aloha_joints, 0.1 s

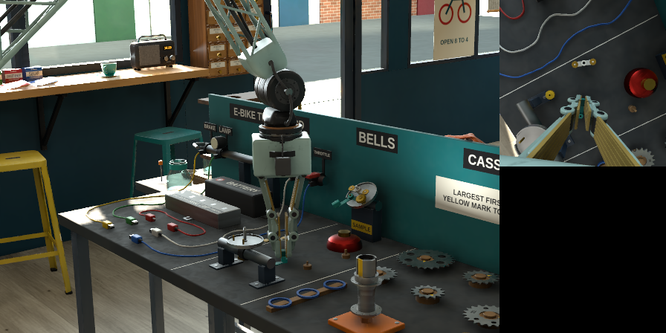R joints 18 42 109 0 29 107, 732 -234 32, 0 0 -100, 82 -58 0, 9. Torso joints 159. Camera -331 -1554 616, 58 78 -23, 80 -60 -3
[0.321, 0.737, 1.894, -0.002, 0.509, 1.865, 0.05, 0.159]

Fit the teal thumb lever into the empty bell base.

[0.320, 0.702, 1.902, -0.001, 0.535, 1.725, 0.00, 0.159]
